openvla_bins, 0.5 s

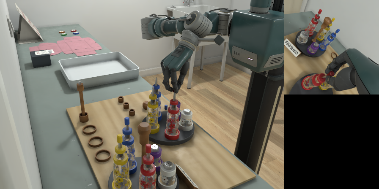R 114 -23 877, -1 88 47, -76 30 -57, 4, tips 14 37 124, 24 53 126, 6 58 125, -10 43 56, -22 42 51. Base. Camera 621, 0 -88 -47

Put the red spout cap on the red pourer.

128 137 133 128 128 128 0 128 128 128 128 128 128 128 128 128 128 128 128 128 128 129 128 128 128
